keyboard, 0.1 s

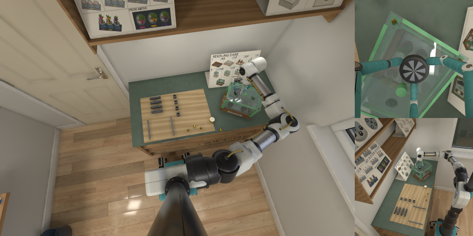R 465 954 584, 2 100 0, 35 -1 94, 50, tips 0 -31 199, 27 16 199, -28 16 199. Base. Camera 1161, -1 93 36, 100 1 0

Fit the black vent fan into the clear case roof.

> f1 w2 x15
